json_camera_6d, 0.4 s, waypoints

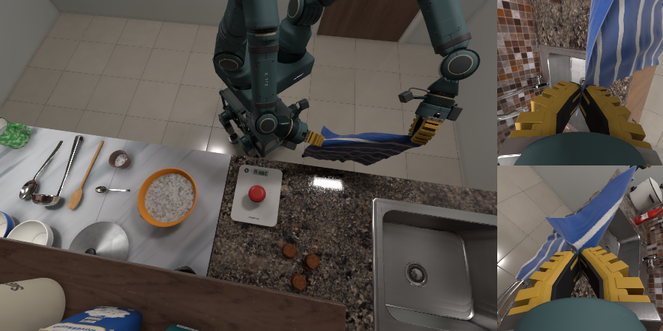R 221 -84 722, 89 25 38, 29 32 -90, 0. L 486 -78 641, -18 88 45, 29 -39 88, 0. Camera 840, -3 -34 -94
{"right": {"position": [0.221, -0.084, 0.722], "rotation": [0.349, -0.912, -0.214, 0.294, 0.323, -0.899], "gripper": 0.000}, "left": {"position": [0.486, -0.078, 0.641], "rotation": [-0.941, -0.286, 0.180, 0.286, -0.387, 0.877], "gripper": 0.000}}

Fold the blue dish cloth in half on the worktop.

{"right": {"position": [0.223, -0.055, 0.790], "rotation": [0.366, -0.914, -0.174, 0.359, 0.311, -0.880], "gripper": 0.000}, "left": {"position": [0.488, -0.046, 0.711], "rotation": [-0.947, -0.273, 0.169, 0.268, -0.382, 0.884], "gripper": 0.000}}
